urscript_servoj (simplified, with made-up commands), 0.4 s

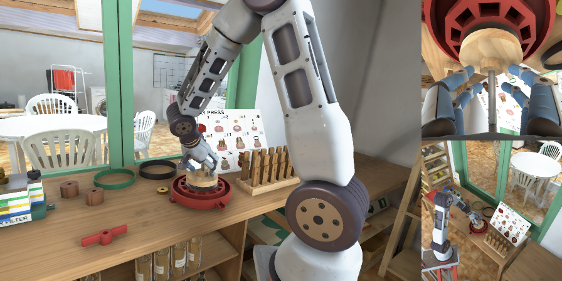R joints 37 18 130 -63 44 40, 531 -385 109, -26 -57 -78, 91 -42 0, 60, tips 18 -38 146, 18 37 147, -18 25 145, -18 -25 145. Torso joints 427. Camera 498 414 437, 2 -96 -28, -100 -4 7
servoj([0.6413, 0.3058, 2.2654, -1.1070, 0.7616, 0.7062])
rq_move(135)
set_thumb([0.018, -0.038, 0.146])
set_index([0.018, 0.037, 0.147])
set_middle([-0.018, 0.025, 0.145])
set_ring([-0.018, -0.025, 0.145])
set_torso([0.427])

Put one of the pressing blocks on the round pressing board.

servoj([0.5341, 0.2703, 2.1870, -0.8110, 0.7850, 0.4884])
rq_move(77)
set_thumb([0.018, -0.052, 0.147])
set_index([0.018, 0.052, 0.146])
set_middle([-0.018, 0.049, 0.147])
set_ring([-0.018, -0.049, 0.147])
